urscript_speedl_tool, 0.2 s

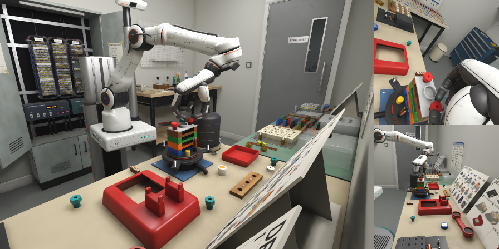R 9 193 697, -4 100 -1, -99 -4 -17, 9, tips 24 44 155, 25 86 158, 9 61 105, -14 57 94, -31 55 84. Base. Camera 361, 0 29 96, 100 -1 0

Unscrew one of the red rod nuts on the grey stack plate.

speedl(in_tool([0.000, 0.000, 0.000, -0.02, -0.01, -0.03]), a=5)
rq_move(246)
set_thumb([0.000, 0.017, -0.005])
set_index([0.001, -0.006, -0.008])
set_middle([0.000, -0.001, -0.014])
set_ring([0.000, 0.003, -0.011])
set_little([0.002, 0.002, -0.008])
set_base([0.000, 0.000, 0.00])
